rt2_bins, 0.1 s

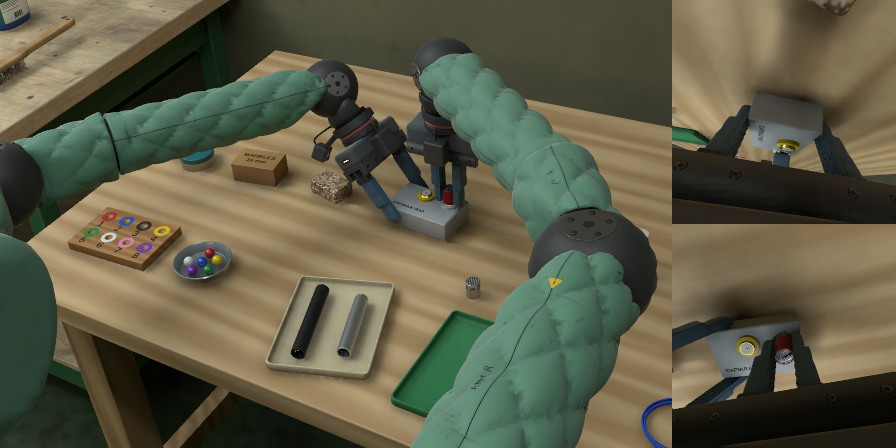R 965 157 55, -1 0 -100, 7 -100 0, 19. L 955 229 26, -1 -61 -79, 100 -2 0, 70. Camera -45 -472 900, 61 52 -60, 58 -81 -11

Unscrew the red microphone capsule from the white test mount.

0 128 128 128 128 128 142 175 128 128 128 128 128 128 117
